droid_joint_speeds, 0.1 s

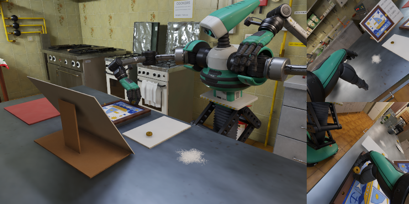R joints 93 49 -83 78 123 -87 -82, 518 -195 49, -2 1 -100, -34 94 2, 20, tips 14 28 124, 24 63 125, 6 64 125, -10 40 66, -21 39 59. L joints 102 99 -46 126 96 -88 29, 380 366 307, 16 0 -99, -99 0 -16, 96, tips 15 12 123, 21 -106 124, 4 -106 125, -13 -107 122, -28 -104 102. Torso joints 218. Base. Camera 1090 847 468, -53 -78 -34, -83 56 -1

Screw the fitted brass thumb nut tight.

[0.01, 0.78, -0.08, 1.17, -0.61, 1.42, 2.11, 0.98, 0.019, 0.088, -0.055, -0.012, -0.049, -0.014, 0.000, -0.047, -0.023, 0.000, 0.000, 0.000, 0.009, 0.000, -0.001, 0.00, 0.01, -0.01, -0.01, 0.00, 0.01, -0.01, 0.00, 0.000, 0.000, 0.000, 0.000, 0.000, 0.000, 0.000, 0.000, 0.000, 0.000, 0.000, 0.000, 0.000, 0.000, 0.000, 0.000, 0.000, 0.000, 0.00]
